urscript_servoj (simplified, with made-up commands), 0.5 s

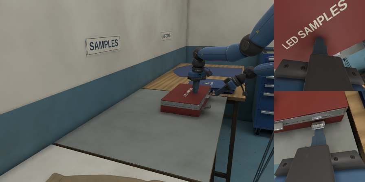R joints 10 -27 99 18 -24 -22, 410 -246 49, 77 -1 -64, -1 -100 0, 0. L joints -37 32 52 1 -79 -8, 523 -124 87, 8 -7 -99, -71 -70 0, 0. Torso joints 798. Base. Camera 287 1129 457, 43 -86 -28, -90 -44 -3
right: servoj([0.1757, -0.4627, 1.7356, 0.3055, -0.4264, -0.3892])
right: rq_move(255)
left: servoj([-0.6474, 0.5632, 0.9141, 0.0126, -1.3748, -0.1457])
left: rq_move(255)
set_torso([0.798])
set_base([0.000, 0.000, 0.0000])

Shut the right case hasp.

right: servoj([0.1658, -0.4314, 1.7315, 0.2725, -0.4516, -0.3488])
left: servoj([-0.6458, 0.5699, 0.8745, 0.0149, -1.3363, -0.1484])
set_base([0.000, 0.000, -0.0002])
